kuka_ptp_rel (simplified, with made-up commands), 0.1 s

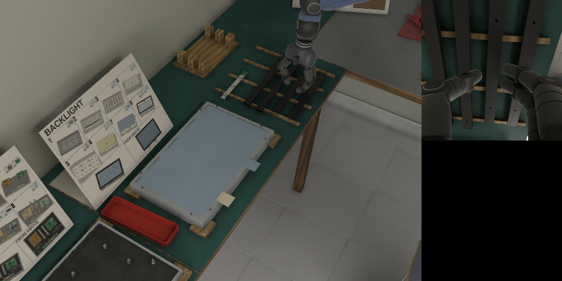R joints 97 60 -122 88 -61 2 -62, 762 -581 46, 6 0 -100, -100 0 -6, 33, tips 0 -29 176, 15 27 178, -15 27 178. Torso joints 756. Base. Camera 241 809 1304, 36 -57 -74, -84 -54 0

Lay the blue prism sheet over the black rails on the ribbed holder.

PTP_REL {A1 3.39, A2 0.23, A3 -1.66, A4 1.22, A5 -1.27, A6 1.06, A7 0.69}
SET_torso({t1 -8.8})
